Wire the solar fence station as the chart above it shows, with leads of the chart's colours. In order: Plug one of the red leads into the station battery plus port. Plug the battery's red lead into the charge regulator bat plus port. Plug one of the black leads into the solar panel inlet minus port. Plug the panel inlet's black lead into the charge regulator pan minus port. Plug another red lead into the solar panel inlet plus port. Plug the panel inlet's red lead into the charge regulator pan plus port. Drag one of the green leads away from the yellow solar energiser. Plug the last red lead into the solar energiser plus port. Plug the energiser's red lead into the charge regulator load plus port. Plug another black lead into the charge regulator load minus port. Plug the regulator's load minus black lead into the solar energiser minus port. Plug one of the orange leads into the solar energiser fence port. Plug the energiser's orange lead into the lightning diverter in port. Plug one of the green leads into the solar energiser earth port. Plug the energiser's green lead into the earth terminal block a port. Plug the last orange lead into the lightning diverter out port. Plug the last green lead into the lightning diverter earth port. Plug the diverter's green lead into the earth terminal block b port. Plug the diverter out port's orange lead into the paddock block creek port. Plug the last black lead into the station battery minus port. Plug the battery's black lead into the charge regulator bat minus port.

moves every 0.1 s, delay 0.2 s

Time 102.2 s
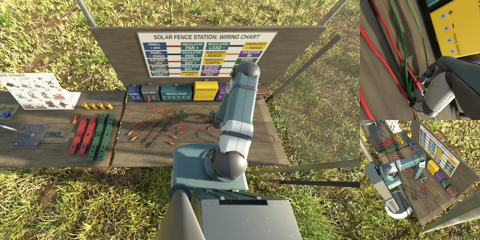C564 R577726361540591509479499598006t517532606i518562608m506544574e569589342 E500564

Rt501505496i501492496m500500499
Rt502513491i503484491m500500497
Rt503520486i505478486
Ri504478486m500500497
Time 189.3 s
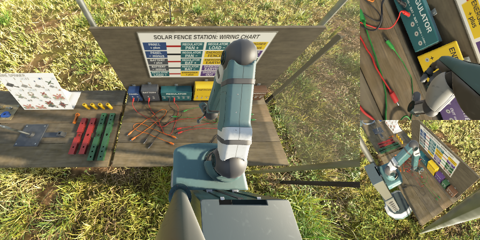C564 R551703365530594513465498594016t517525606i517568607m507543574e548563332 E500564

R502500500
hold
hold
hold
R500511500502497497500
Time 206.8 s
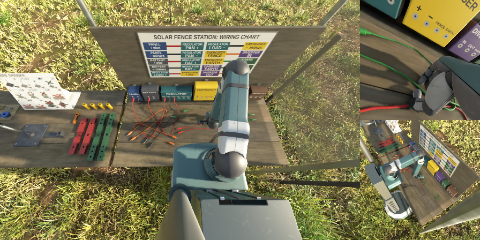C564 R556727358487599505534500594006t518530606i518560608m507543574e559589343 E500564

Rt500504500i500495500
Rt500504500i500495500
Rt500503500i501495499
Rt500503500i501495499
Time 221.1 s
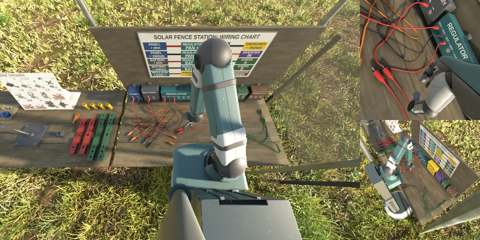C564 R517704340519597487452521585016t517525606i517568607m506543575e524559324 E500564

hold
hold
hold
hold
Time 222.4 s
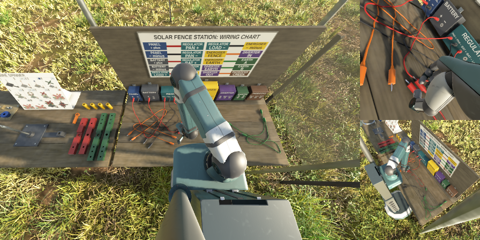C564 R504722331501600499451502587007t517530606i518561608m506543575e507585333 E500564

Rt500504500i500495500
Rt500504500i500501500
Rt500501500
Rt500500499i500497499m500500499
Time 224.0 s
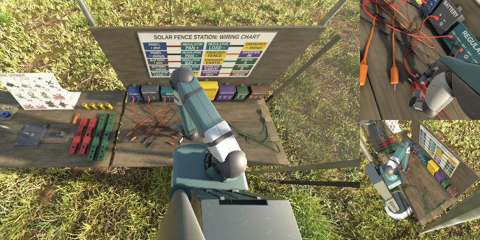C564 R504724331500600500452500588007t518531607i518563608m506544574e506589334 E500564

R505501488500499500500
R503503491
R502505495
R500507498
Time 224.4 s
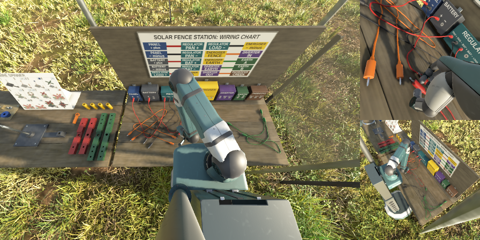C564 R505724327499600500451500587008t518531607i518564608m506544574e505591334 E500564

R500508500
R500508501i500501501
hold
hold
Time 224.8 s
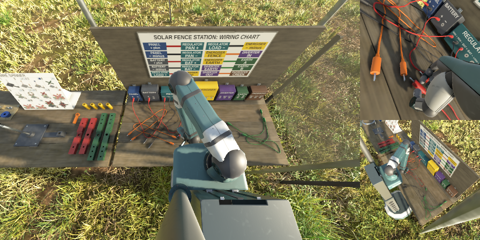C564 R505725326499600501450499587007t518531607i518562607m506544574e504594335 E500564

hold
R500501500
R500503500i500499500
hold
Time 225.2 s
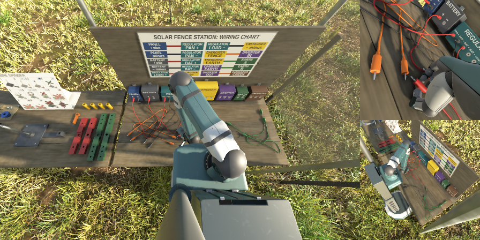C564 R506727326499600500451500587008t518531606i518564608m506544574e505594335 E500564

hold
hold
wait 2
R500502500499501500500
R501502500497507504500
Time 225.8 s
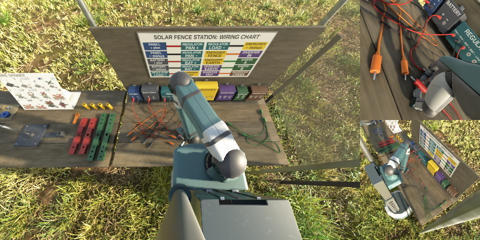C564 R505727326499600500451499587008t518531606i518563607m506544574e504595335 E500564

R501502499495515509500
R501502499494523515500
R501503499494528520500i499500501
R501503499496530524500
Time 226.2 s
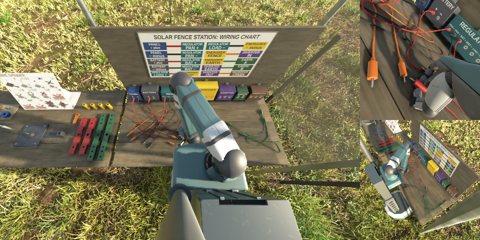C564 R505727325490599496463500593007t517531606i518562607m506544574e505595335 E500564

R502503499497528525500
R501504499499523523500
R500504500500517519500
R500504499500510511500t500500501m500500502
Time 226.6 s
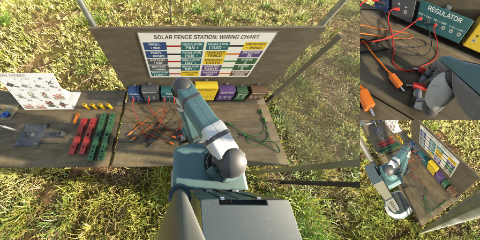C564 R504727325458591501503500600007t518531606i518562608m506544573e506605338 E500564

R501503500500504505500
R500503500
Rm499500502
hold
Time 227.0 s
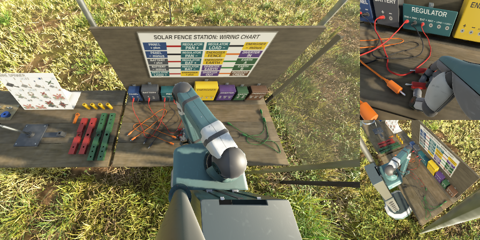C564 R504727325446584508515500599006t518532607i518562608m506543574e507613339 E500564

Rt500505500m500500501
hold
Rt500503498i501496498m501500500
Rt500511493i502487493m500500497
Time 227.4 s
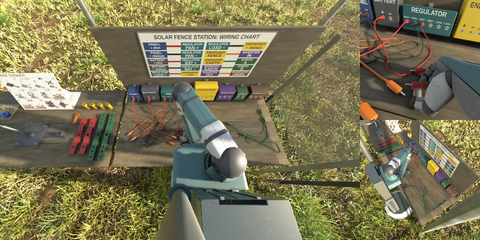C564 R504727325446584508515500599005t518533607i518562608m506543574e507613339 E500564

Rt501519488i504480488
Rt502521487i504480488m500500497
R500502499t502521488m500500497
Ri504481489m500500497
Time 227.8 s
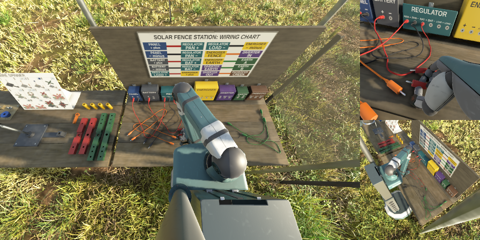C564 R504727325446584508515500599000t518536605i519559606m506543571e507613339 E500564

Rm500500497
Rm500500497
hold
R500501500m500500497
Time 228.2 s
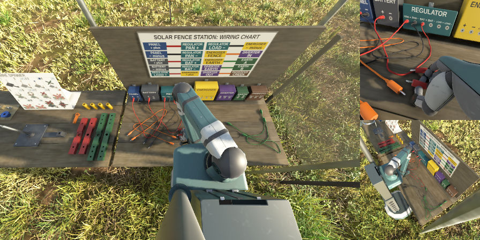C564 R504727325446584508515500599000t518537605i518559606m506544566e507613339 E500564

R500496500
R499489503
R492477517502501502500t502518488i504481488m500501499
R485467533504502504500t501514492i503484491m500501498
R483462544504505506500t501510494i503488493m500501498
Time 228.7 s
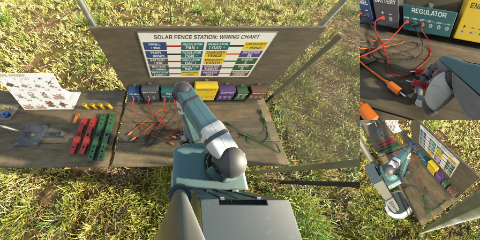C564 R504725326446584508515500599000t518537605i518559607m506544564e507611338 E500564

R486460549501508507500t500507496i501491495m500501498
R493461552497512508500t501510495i500488494m500501500
R502463554494516510500t501509496i499491495
R514468555489522512500t501511495i502489494m500500501
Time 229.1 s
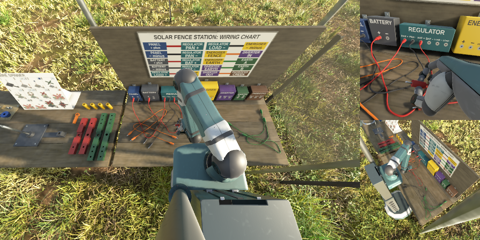C564 R498712340442580514520497598001t518536605i522559607m506545562e511590336 E500564

R525474554484527513500t501514493i502487492
R537482550480532514500t501516491i502485490
R546490546477536515500t502518490i501483489
R554498540476538514500t502519488i501481487
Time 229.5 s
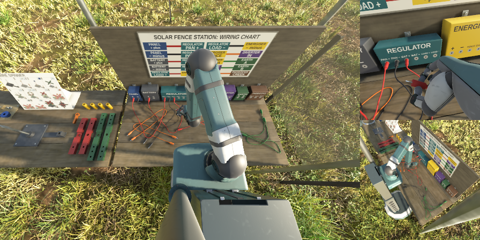C564 R502697365434571523548518586001t519536605i521559607m506545562e523568331 E500564

R558507534477538513500t503520488i504480487
R558519529478537511500t503521488i504479487
R553529525480533509500
R538535520487523506500
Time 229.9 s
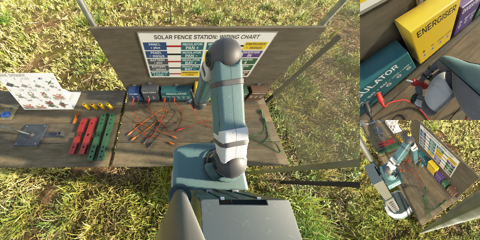C564 R521695382434566536575553540000t519537605i519559607m506545562e537561329 E500564

R523534515493512503500
R511522508497505501500
R505508502
Rt501518489i504480486
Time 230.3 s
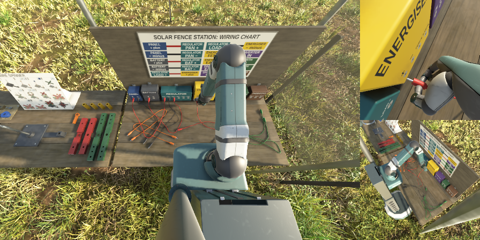C564 R537708391442568544576565501000t520538605i518559607m506545562e545571337 E500564

Rt501515492i504483489m500500499
R501500500t500511495i503486492
Rt500507497i502489494
hold
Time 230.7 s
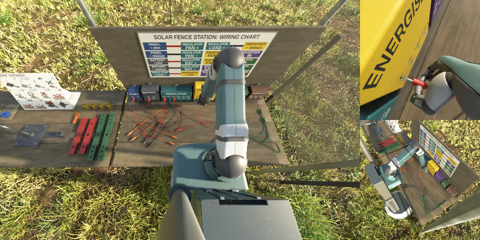C564 R538710392442568544576565500000t519537605i519559607m506545562e545573338 E500564

R501500500t500509495m500500501
hold
hold
hold
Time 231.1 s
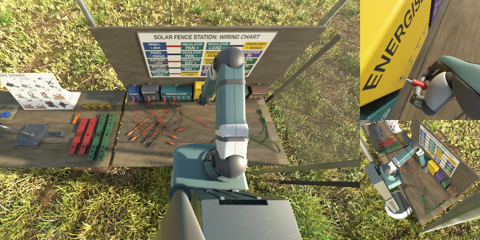C564 R538710392442569544576565500002t519536606i518559607m506545561e546573338 E500564

R499500501497502501500
R497501501494505502500
R496502501493506502500
R497502501493505502500
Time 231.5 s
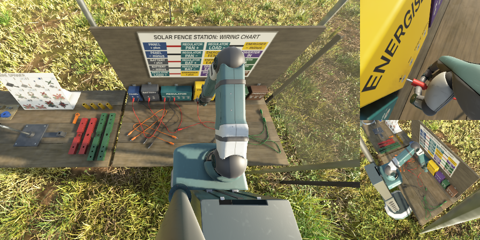C564 R538710392442569544576565498002t519536606i518559607m506545562e546573338 E500564

R498501501495503501500
hold
hold
hold
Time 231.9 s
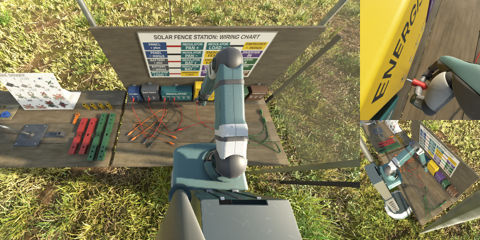C564 R537710393444571542574566487002t519536606i518559607m506545562e545573338 E500564

R501501499499500500500
hold
R501501502499500500500
R500500506
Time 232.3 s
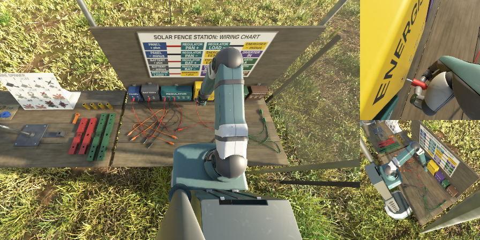C564 R537711392444572541574566486002t519536606i518559607m506545562e544573338 E500564

R501498507500501500500
R502496506
R502497504
R501498503500500500500t500510495i503488493
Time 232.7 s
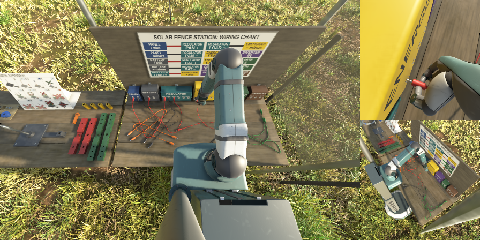C564 R537711394444572541574566485002t519536606i518559607m506545562e545574338 E500564

Rt500513494i503486492
Rt501515492i502484489
Rt502517490i501483488
Rt503516491i503484489
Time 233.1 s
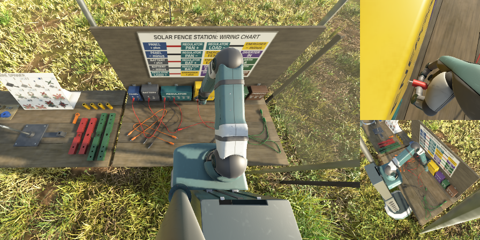C564 R538710395444572541574566484000t517536606i520558607m506545562e545574338 E500564

Rt502512494i502488493m500500499
Rt502510496i502490495
Ri499490494
Rt503514492i498487492m500500501
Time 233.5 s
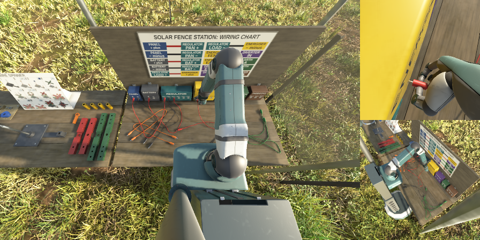C564 R538710395444572541574566484000t517536606i524557606m506545562e545574338 E500564

R500500502501501500500
R500500504502502501500t503510495i502491496
R500499507t503511494
R499500509t503514493i502489494
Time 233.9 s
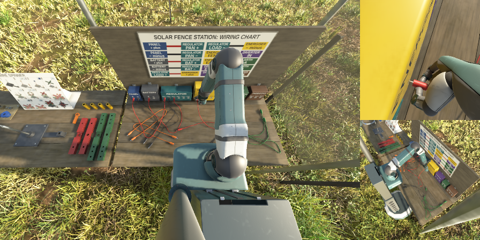C564 R538710395444572541573566484000t517536606i519557606m506545562e545574338 E500564

R499499511501500500500t504516491i503486492
R499499512t504518490i503484490
Rt505519488i504482488
R500499508t506521487i505480487
